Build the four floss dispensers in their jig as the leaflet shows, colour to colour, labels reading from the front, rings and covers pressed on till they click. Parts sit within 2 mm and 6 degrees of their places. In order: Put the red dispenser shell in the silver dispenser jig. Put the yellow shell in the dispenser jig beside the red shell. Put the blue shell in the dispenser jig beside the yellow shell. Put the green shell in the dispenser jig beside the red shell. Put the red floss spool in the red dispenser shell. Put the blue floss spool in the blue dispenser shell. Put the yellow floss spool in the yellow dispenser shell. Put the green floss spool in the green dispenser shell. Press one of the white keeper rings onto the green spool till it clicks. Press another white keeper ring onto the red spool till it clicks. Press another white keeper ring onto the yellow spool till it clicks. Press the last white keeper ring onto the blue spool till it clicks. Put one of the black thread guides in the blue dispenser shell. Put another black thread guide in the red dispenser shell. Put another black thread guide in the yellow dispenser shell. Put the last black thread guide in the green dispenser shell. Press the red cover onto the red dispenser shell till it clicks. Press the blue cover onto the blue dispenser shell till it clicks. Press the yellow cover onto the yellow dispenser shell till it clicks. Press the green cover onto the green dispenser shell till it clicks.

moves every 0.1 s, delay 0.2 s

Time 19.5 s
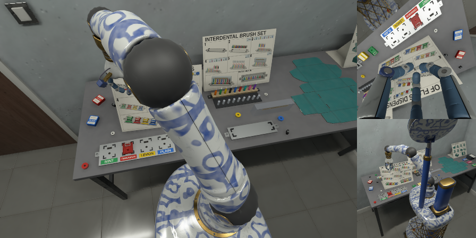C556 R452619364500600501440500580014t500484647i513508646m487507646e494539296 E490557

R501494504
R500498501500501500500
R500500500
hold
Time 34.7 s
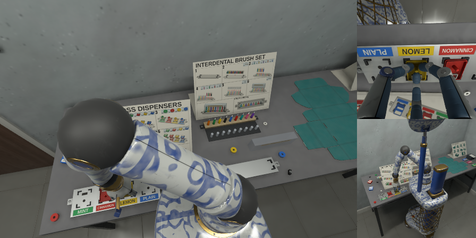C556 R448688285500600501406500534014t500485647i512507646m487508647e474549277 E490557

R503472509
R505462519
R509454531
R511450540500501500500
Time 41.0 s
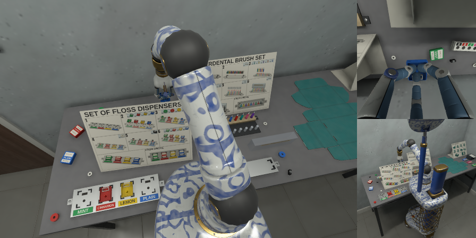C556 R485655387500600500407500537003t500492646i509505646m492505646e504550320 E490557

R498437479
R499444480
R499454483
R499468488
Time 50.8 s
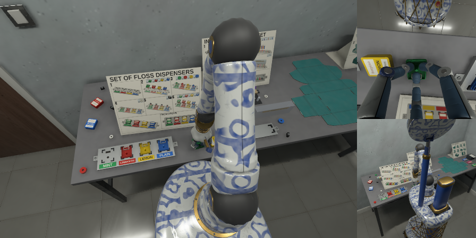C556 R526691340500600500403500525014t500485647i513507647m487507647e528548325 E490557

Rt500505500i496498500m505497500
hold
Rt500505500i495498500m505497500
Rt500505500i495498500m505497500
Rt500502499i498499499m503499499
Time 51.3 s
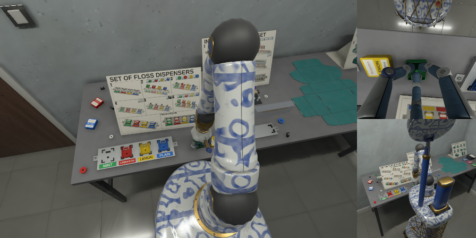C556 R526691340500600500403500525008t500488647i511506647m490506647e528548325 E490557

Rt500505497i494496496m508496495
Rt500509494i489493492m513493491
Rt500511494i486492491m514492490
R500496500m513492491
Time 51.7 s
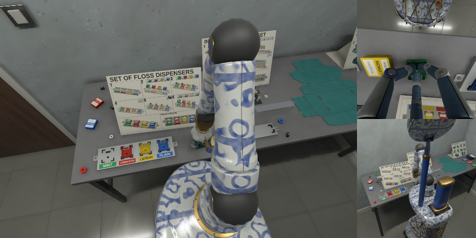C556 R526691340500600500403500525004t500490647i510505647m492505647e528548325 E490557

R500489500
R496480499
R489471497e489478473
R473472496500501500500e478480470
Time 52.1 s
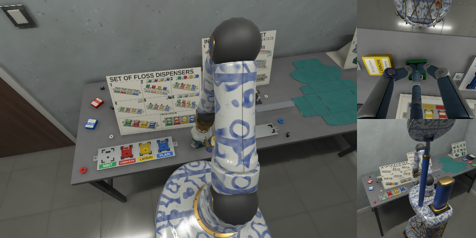C556 R526689340500600500403500525003t500491646i509505646m493504646e528546323 E490557

R452480493e468487474
R439487491499502500500
R434490490
R435492490500501500500
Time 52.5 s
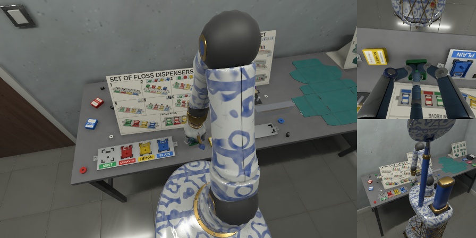C556 R515678338500600501403500526003t500491646i509505646m493504646e519538312 E490557

R435493489500501501500
R435494489500502501500
R435495490
R435496490500501501500
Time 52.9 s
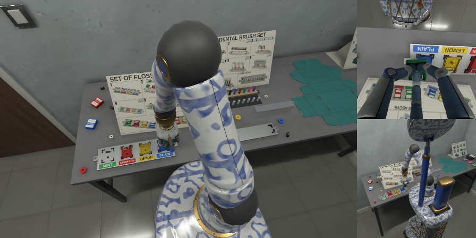C556 R487674334501600500404501528003t500491646i509505646m493504646e503538303 E490557

R436498490500501501500
R435500490500501501500
R435502490500501501500e467519489
R436506490500501501500e466524490
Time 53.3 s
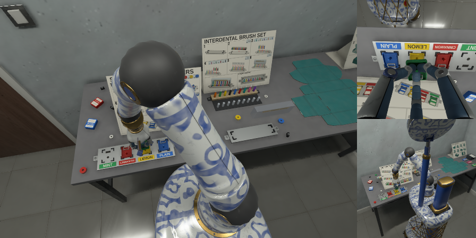C556 R459673330501600500405501530003t500491646i509505646m493504646e490542297 E490557

R437512490500501501500e466529493
R445518492500501501500
R459521494500501501500
R474521497
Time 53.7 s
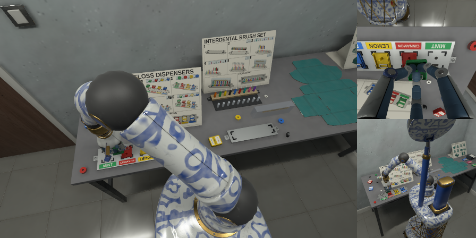C556 R431676326501600500405501532003t500491646i509505646m493504646e475553293 E490557

R489517499
R497511500
R500504501
hold
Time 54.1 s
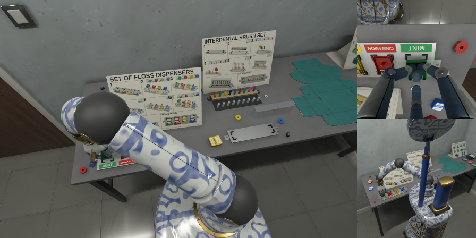C556 R419684324501600500406501533003t500491646i509505646m493504646e466563293 E490557

hold
hold
R501503499505502502500
R502506498509504503500i486493491m512493492
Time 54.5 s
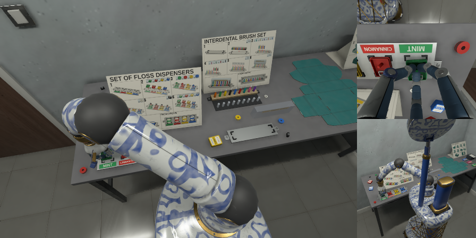C556 R419685324500600500406501533003t500491646i509505646m493504646e466564293 E490557

R502505498507503502500
R501504500
R501503500
R500502499499500499500
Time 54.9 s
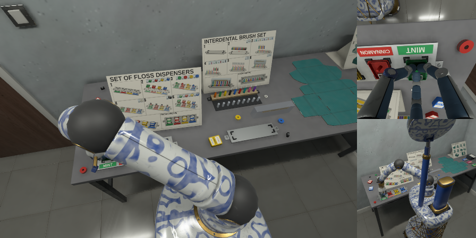C556 R419687324498600508407495536003t500491646i509505646m492504646e465563289 E490557

R500501499495500499500
R500502502492500499500
R500502502494500499500
hold
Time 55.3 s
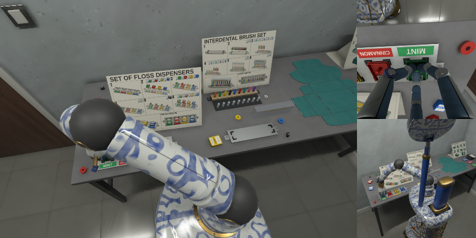C556 R419688324499600504407498537003t500491646i509505646m492504646e465564290 E490557

hold
hold
Rt500508496i490494494m510494494
Rt500503499i496498498m503498498
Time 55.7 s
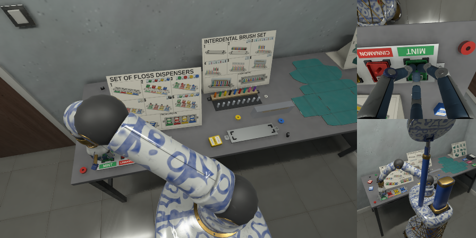C556 R419689324500600500407500537003t500491646i509505646m492504646e465566294 E490557

Rt500499500i501500500m499500500
Rt500499500i501501500m499501500
Rt500498500i501501500m499501500
Rt500498500i502501500m498501500
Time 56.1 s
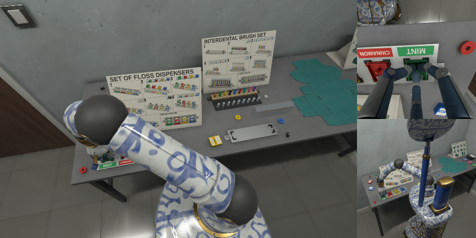C556 R419689324500600500407500537006t500489647i510506646m491505647e465566294 E490557

Rt500496500i503502500m497501500
Ri502501500m497502500
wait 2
R500498500
R500493500
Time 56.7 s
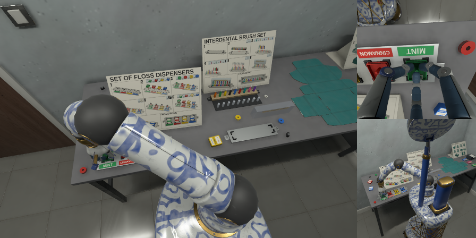C556 R419689324500600500407500537013t500485647i513507646m488507647e465566294 E490557

R499487499
R493480495
R485475490500499500500
R478481486
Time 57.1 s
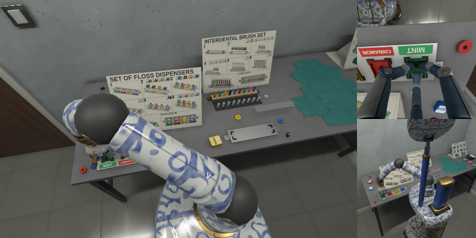C556 R419686324500600500407500537014t500485647i513507646m487508647e466564293 E490557

R474491484500499499500
R478497486
R486499491500499500500
R495500497
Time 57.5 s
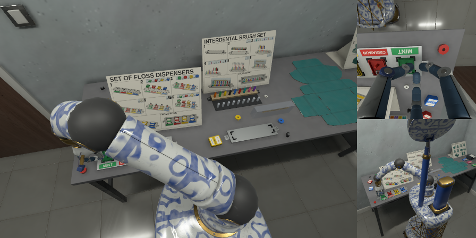C556 R410679318500600500407500536014t500485647i513507646m487508647e465563288 E490557

hold
R499500500
hold
Rt500499500i501501500m499500500
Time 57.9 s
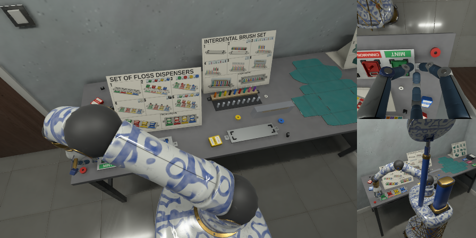C556 R407679316500600500406500535014t500485647i513507646m487508647e463565287 E490557

Rt500490503i509505503m491505503
Rt500469506i527516506m473516506
Rt500447503i545526503m455526503
Rt500447497i548528497m452528497
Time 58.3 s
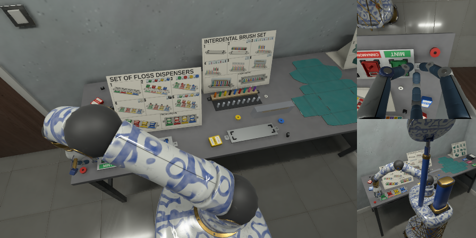C556 R407679316500600500406500535018t500483647i515509647m485509647e463565287 E490557

Ri534520494m466520494
Rt500482495
hold
hold
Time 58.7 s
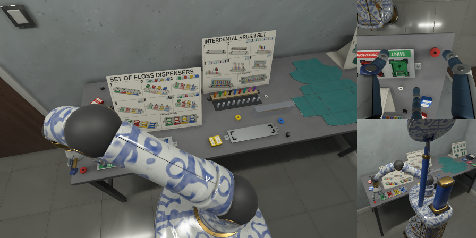C556 R407679316500600500406500535134t500424649i564537649m435537649e463565287 E490557

Rt500499500
Rt500506500i498499500m502499500
R500500499499500500500t500513500i493496500m507496500
R499500499499501501500t500512500i490494500m509494500
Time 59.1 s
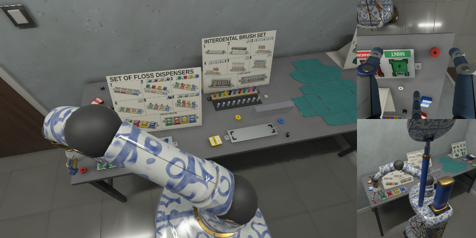C556 R407679316500600500406500535142t500417647i570541647m430541647e463565287 E490557

R497501498t500510499i491494499m509495499
R495502497500502500500t500506499i491495499m508495499
R494503496500503500500t500505500i490494500m509495500
R493503495500503500500t500505500i489494500m510494500
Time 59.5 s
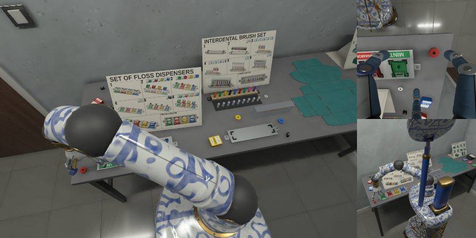C556 R406679315499600500407500536124t500431647i560535647m439535647e463565287 E490557

R492502495500503500500t500506500i489494500m510494500
R492503495500503500500t500507500i490494500m510494500
R493504495500503500500t500508500i489494500m510494500
R493504495500503500500t500508500i489494496m510494498
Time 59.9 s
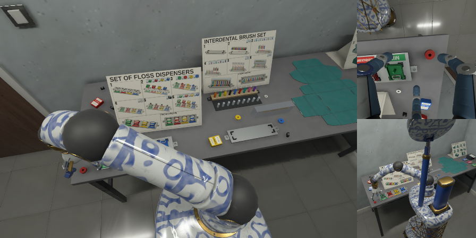C556 R403680314500600500408500540101t500438646i548528646m450529647e461568286 E490557

R492505495500503500500t500508500i490494492m510494494
R492505496500503500500t500508500i490494487m510494490
R493505496500503501500t500509499i490494490m511494488
R494505495500503501500t500512493i496498494m509495491
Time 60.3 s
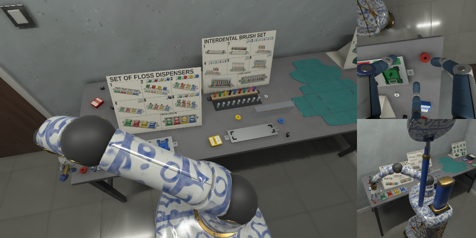C556 R400682311500600500410500544074t500448646i535520643m463521645e459571285 E490557

R493505495500503500500t500512490i497498498m503498495
R493505496500503500500t500512488i498499499m503498499
R495505496t500510494m502499499
R496503497500501501500t500503502i495497498m505497498
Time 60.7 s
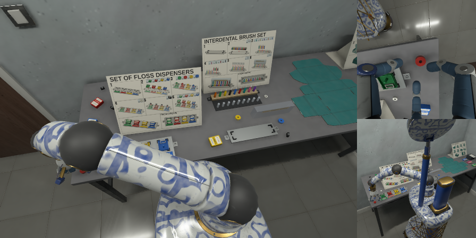C556 R396684310500600500412500548050t500462640i526515633m474515633e457574284 E490557

R497502498500501500500t500497502i499499500m501500500
R498501499500501500500t500500498
Rt500503495
R500500500t500504497
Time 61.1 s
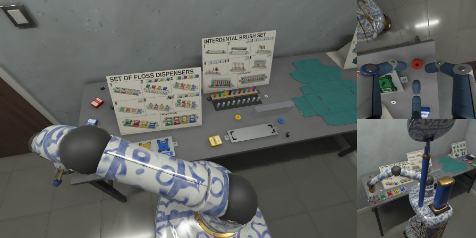C556 R394686308500600500413500550040t500468637i523513632m477513631e456576283 E490557

Rt500500499i498499499m502498499
Rt500501500i501500500m499500500
R500501500i501500500
R500507501
R500514501
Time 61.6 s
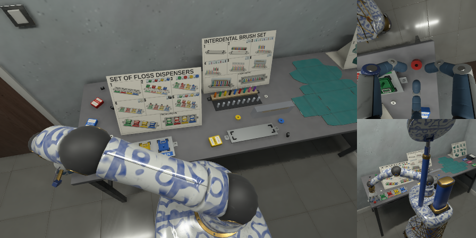C556 R394686308500600500414500551039t500471633i524513632m477513632e456577283 E490557

R500516501
R501515500
R500510500
R500507500
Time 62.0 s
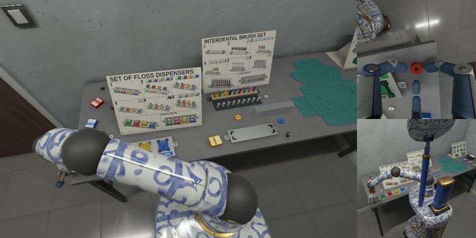C556 R394692309500600500414500551040t500472633i524513632m476514632e455580284 E490557

hold
hold
hold
hold
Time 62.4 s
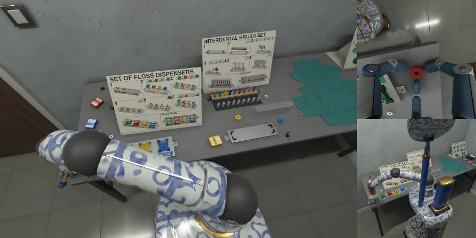C556 R394695309500600500414500551040t500472633i524513632m476514632e454582284 E490557

Rt500503500i498499501m502499501
Rt500505500i496498501m504498501
Rt500505500i496498500m504498500
Rt500504500i495498500m505497500
Rt500503500i495498500m505497500
Rt500503500i495498500m505497500
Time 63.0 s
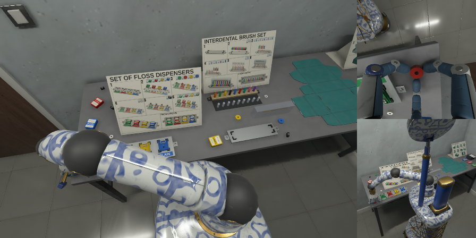C556 R394695309500600500414500551032t500477633i521512633m479512633e454582284 E490557

Rt500503500i495497500m505497500
Rt500503500i495497500m505497500
Rt500499499i499499499m501500499
Rt500501498i497498497m503498497
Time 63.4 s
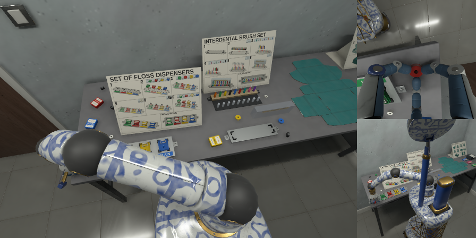C556 R394694309500600500414500551022t500480633i516510633m484509633e454582284 E490557

R500500500t500503497i495497495m505497496
R500493500t500504498i494497496
R501484500e502490494
R503471501e505481493
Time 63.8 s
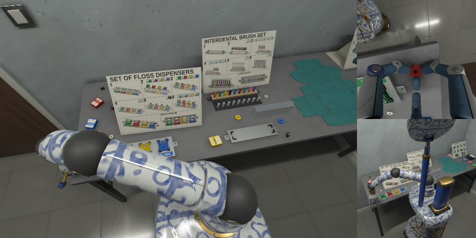C556 R394694308500600500414500551022t500479632i516509633m484509633e454582284 E490557

R508463503500499500500e511472497
R527469511500497499500i495497497e518464504
R547480520500494499500
R558489525500493499500
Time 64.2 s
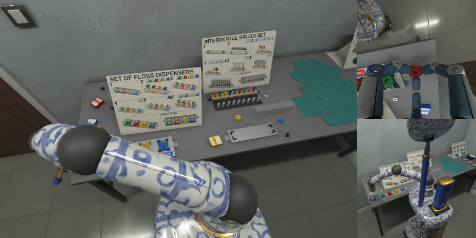C556 R397682310499600500413499550022t500479632i516509633m484509633e457574282 E490557

R561496526500493499500i495496497
R561502525500493499500
R559507524500493499500
R549511520500494499500
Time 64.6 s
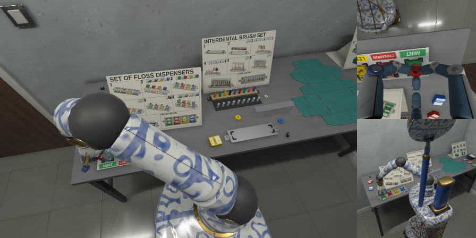C556 R421678320499600500409499541022t500479632i516509633m484509633e468558288 E490557

R535514514500496499500
R520515508500498499500
R508513503
R502507501
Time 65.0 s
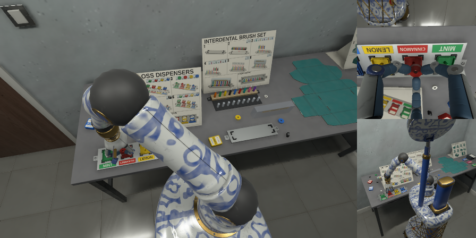C556 R440683327500600500406500533022t500479632i516509633m484509633e476553297 E490557

hold
R500500500
hold
hold
hold
